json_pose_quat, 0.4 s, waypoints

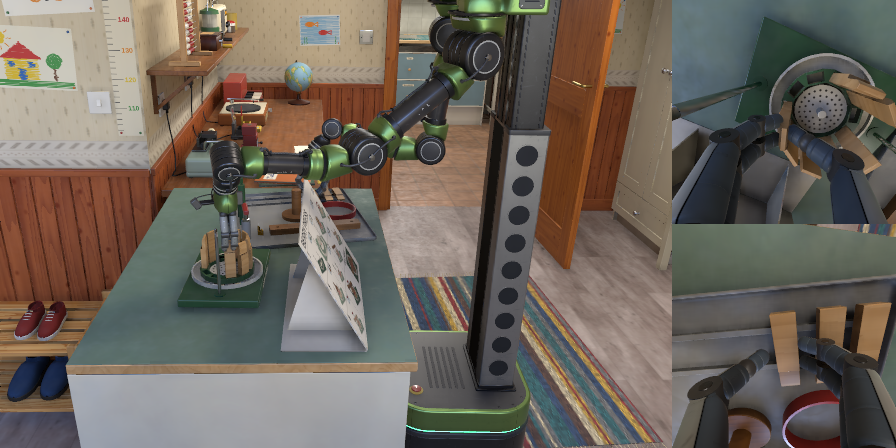R 529 -226 36, 0 0 -100, -97 -25 0, 31, tips 0 -25 145, 12 23 146, -12 24 146. L 705 440 133, -3 10 -99, 32 -94 -10, 2, tips 0 10 144, 12 -9 146, -12 -9 146. Base. Camera 416 1827 790, 1 -92 -39, -100 -2 2
{"right": {"position": [0.529, -0.226, 0.036], "rotation": [0.000, 0.792, -0.611, -0.002], "gripper": 0.031, "thumb": [0.000, -0.025, 0.145], "index": [0.012, 0.023, 0.146], "middle": [-0.012, 0.024, 0.146]}, "left": {"position": [0.705, 0.440, 0.133], "rotation": [0.052, -0.985, -0.162, 0.005], "gripper": 0.002, "thumb": [0.000, 0.010, 0.144], "index": [0.012, -0.009, 0.146], "middle": [-0.012, -0.009, 0.146]}, "base": [0.000, 0.000, 0.000]}

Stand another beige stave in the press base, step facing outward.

{"right": {"position": [0.537, -0.225, 0.036], "rotation": [0.001, 0.794, -0.608, 0.002], "middle": [-0.012, 0.024, 0.147]}, "left": {"position": [0.705, 0.439, 0.126], "gripper": 0.000, "thumb": [0.000, -0.012, 0.131], "index": [0.012, 0.012, 0.135], "middle": [-0.012, 0.013, 0.134]}}
